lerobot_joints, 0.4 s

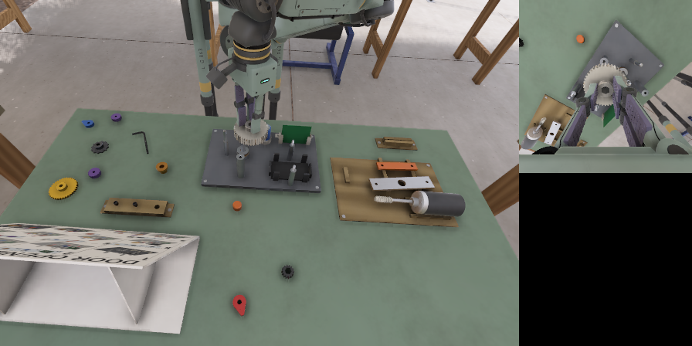R joints -63 114 64 116 57 100 3, 597 -21 1025, 1 0 -100, -90 -43 -1, 24. Torso joints 607. Base. Camera 1026 -79 1411, -59 12 -80, 14 99 4
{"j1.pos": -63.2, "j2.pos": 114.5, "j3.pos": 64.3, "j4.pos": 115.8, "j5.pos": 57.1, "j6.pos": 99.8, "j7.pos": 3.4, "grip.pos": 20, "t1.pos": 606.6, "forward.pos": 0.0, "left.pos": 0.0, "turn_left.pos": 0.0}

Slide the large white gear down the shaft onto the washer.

{"j1.pos": -65.3, "j2.pos": 113.4, "j3.pos": 60.3, "j4.pos": 124.2, "j5.pos": 53.7, "j6.pos": 98.7, "j7.pos": 1.0, "grip.pos": 12, "t1.pos": 606.6, "forward.pos": 0.0, "left.pos": 0.0, "turn_left.pos": 0.0}
